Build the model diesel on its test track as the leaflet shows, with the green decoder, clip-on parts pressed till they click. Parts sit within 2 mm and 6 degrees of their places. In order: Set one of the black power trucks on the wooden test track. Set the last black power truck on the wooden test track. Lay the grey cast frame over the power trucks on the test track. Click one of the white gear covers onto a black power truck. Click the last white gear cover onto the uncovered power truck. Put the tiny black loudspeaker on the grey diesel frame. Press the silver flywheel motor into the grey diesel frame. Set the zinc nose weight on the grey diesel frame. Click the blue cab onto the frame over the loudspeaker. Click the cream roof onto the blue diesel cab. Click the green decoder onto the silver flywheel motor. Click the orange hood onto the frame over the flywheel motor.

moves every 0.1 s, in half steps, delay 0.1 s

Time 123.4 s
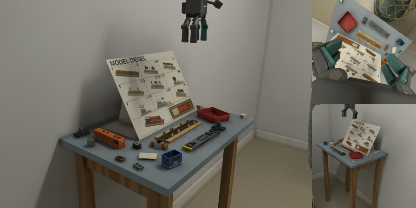C518 R532519492499600500458500409112e643446537

hold
R504508498
R510520497500500500460
R515536496500502500460
R521554495500504500460
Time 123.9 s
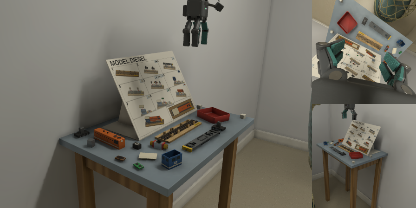C518 R534523492499600500457500410078e644448538

R528570496500506500460e515536514
R535580493500510500460e517548518
R538586493500512500472
R538588493500514500500
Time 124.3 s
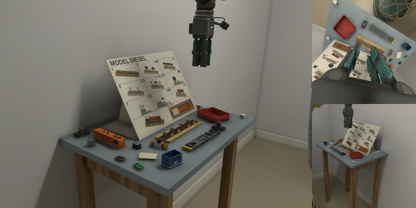C518 R541541491499600500451500413022e648457542

R538588493500514500500
R538586493500514500500e518546513
R538588493500514500500e513546512
R534588495500512500500e507542510
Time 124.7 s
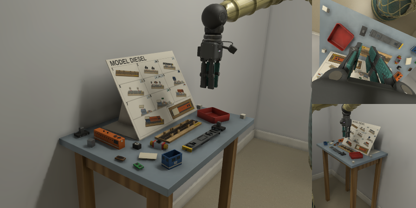C518 R549558490500600500443500418023e650464544

R529582494500508500500e501538508
R524572495500506500500e500530507
R518558496e494520505
R510544497e488512503
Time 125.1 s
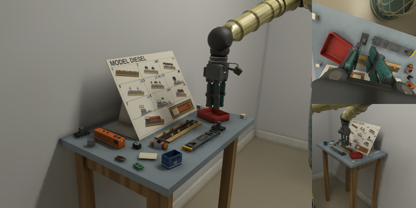C518 R555577489500600500438500421023e650473546

R504532498e490508503
R501522498
R501512498
hold
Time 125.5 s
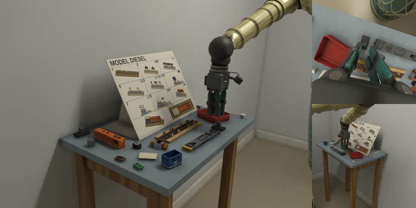C518 R556583489500600500438500421023e649474546

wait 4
R498498499
hold
hold
R501502498
R502514501500502500500
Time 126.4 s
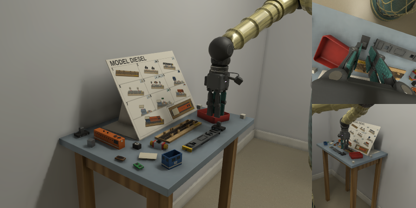C518 R555583489500600500438500421023e648474546

R503528502
R502536501
R500536500
R501528498
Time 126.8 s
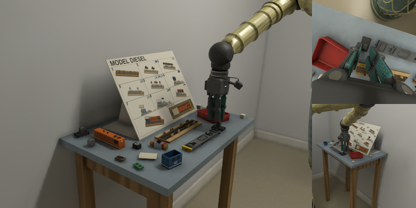C518 R556588489500600500438500422023e646475547

R500520500
R500510500
hold
hold
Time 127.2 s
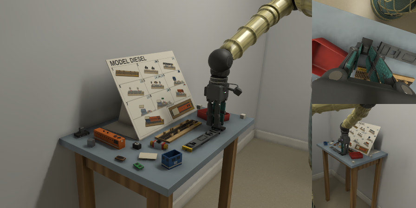C518 R556593490500600500437500422023e643475547

R501500498501500498484
hold
hold
hold
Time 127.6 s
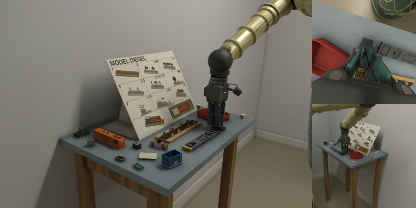C518 R556593490500600500437500422011e642475547

hold
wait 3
R497484498500498500500e512506501
R491472498500494500500e508498499
R480466500500478500500
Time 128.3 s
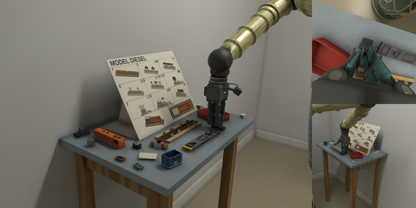C518 R556591489500600500438500421011e643475547

R468466499500458500500
R464474498500446500500
R468484499500442500500e466474495
R470488500500442500500e468482496
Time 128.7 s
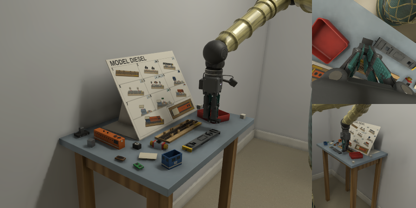C518 R550585489500600500462500407011e638469546

R468492499500440500500e465482497
R468494499500440500500
R468496499500440500500
R468496499499440502500e469486495
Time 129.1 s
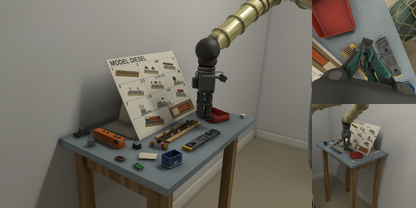C518 R543584489501600501507501400011e630465545

R468496499499440502500e471492496
R470498500500440500500e466492495
R468500499500440500500e465490494
R464500498500444500500e460492493
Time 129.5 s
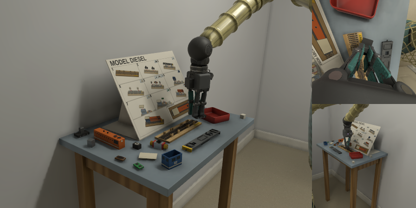C518 R536583489500600500551500414011e623462544

R461502499500450500500e456496492
R468508499500468500500
R477512501500486500500
R490514500
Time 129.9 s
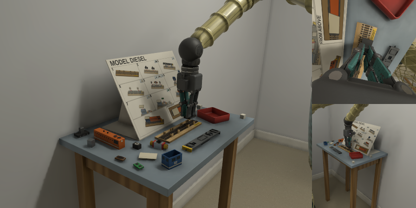C518 R528584489501600500578500437011e614460542

R497512500500498503500
R500506500
R501500498500500500500
hold
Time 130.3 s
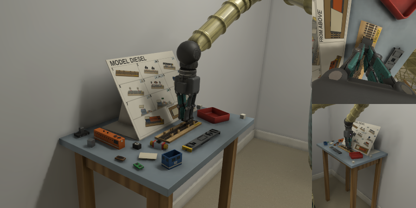C518 R527587489500600500580501439011e611461542

hold
R500506500
R502514501
R500518500
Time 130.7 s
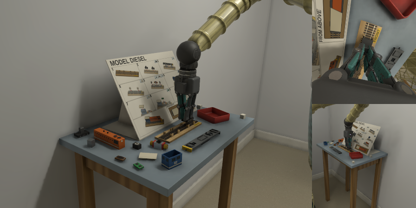C518 R527587489500600500579500439011e611461542

R500516500
R500510500
hold
hold
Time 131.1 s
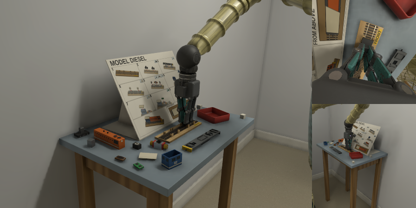C518 R527590490500600501579500439011e609462542

R498502499500500500513
hold
R498500499
hold
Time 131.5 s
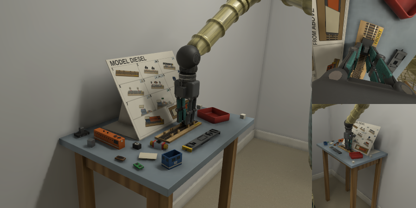C518 R527591490500600501579500439024e609462542

R500488497
R498476496e510496500
R488460489e505488496
R478448476e487476488
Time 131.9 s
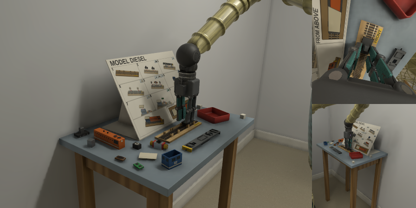C518 R527588489500600501579500439024e610461542

R458452459e457468478
R438466442502502501500e423470470
R427484431e400476463
R425494427502502501500e395478457
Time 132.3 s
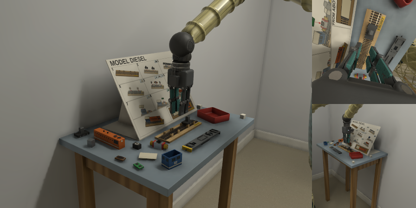C518 R518578481500600501579501439024e601455538

R425500427502502504500e397486454
R425498427504502505500e403490453
R426498428504502505495e406492448
R424500428504502505500e410496446
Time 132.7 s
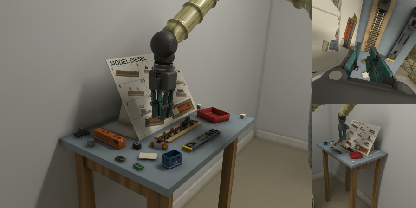C518 R501577464498600503578504438024e578452527

R424500428502502504500e414500444
R422500430501504506500e418500442
R418500439502504507500e424504444
R410500453504502505500e432510447
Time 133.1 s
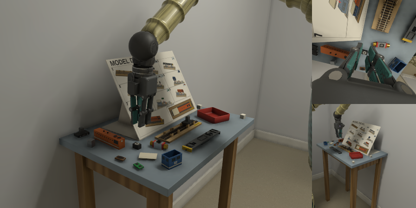C518 R484578448495600505577507436019e558451514

R404500479504502505500e443518456
R401500506504502505500e457522471
R402500532502502507500e469524482
R409500549501502506500e479526492
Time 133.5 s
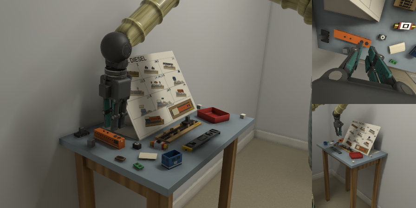C518 R461578443492599509575511435019e543456503

R413500560502502504500e484526495
R414500566504502505500e484530498
R418504564e482534497
R427512558502502504500e481538496
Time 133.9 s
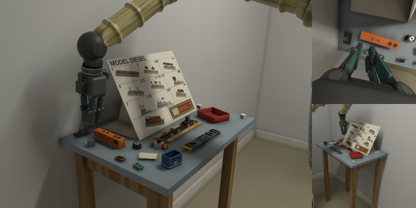C518 R444578454490599510574514434019e540461502

R444520546
R465528531
R481528519
R494524508
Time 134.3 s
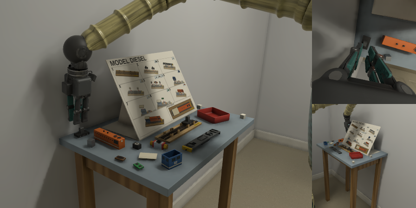C518 R431583464489599510573515433019e535470500

R499514504
R502506501
hold
hold
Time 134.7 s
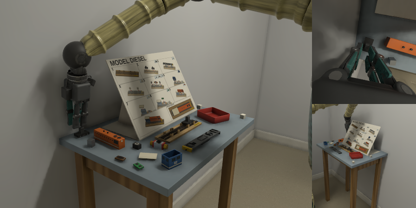C518 R430586464489599510573516433019e534471500

hold
hold
R498512499
R498522496
R498528496e496518499
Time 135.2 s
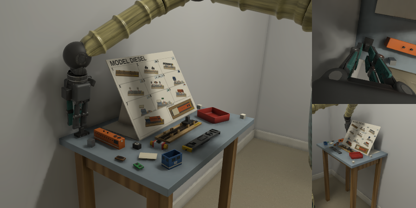C518 R430586464488599511573516433019e534471499

R500524497e496520502
R500520500
R500514500
R501508498
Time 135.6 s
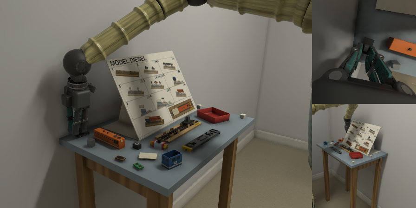C518 R430592464489599511573516433019e533476499

hold
R500500500
R500500500500500500488
hold
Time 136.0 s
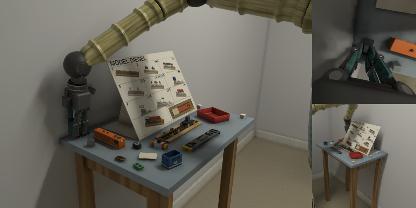C518 R430593464488599511573516433018e533476499

hold
hold
hold
hold
R501486498
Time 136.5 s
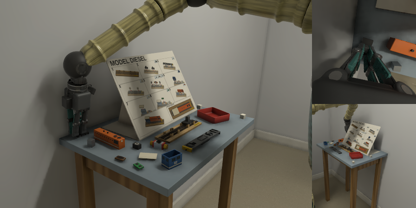C518 R430593464489599511573516433011e533476499

R502470497
R513454490
R524444481e520462510
R544448468498498499500
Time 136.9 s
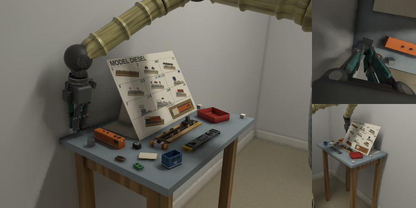C518 R433584462488599511573516434011e535469500

R565460453498498496500
R578478446496498495500e522458507
R581490441496498495500e522472511
R583498442495498494500e517482510
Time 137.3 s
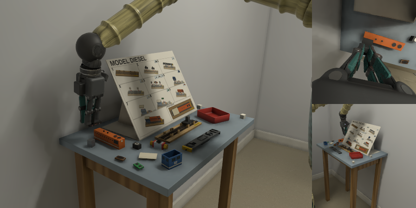C518 R446578452490599509574514435011e540461502

R586502444496498492500e517480508
R591500455496496492500e522482514
R596500471495496494500e532482524
R597500497495498494500e545484536
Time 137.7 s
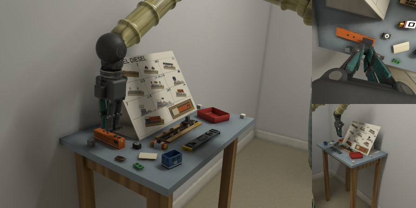C518 R468578441494600506577508436011e547455506

R597500520495498494500e557490547
R591502542495498494500e568496556
R586502556495496494500e576498559
R581500562496496492500e580502560
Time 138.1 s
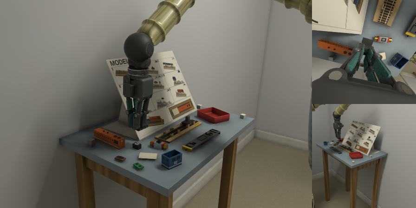C518 R486578447497600502578504437011e557453514

R578502566496498492500e583504556
R574506562e580506550
R570514557498500496500e575512546
R555522543e553514532
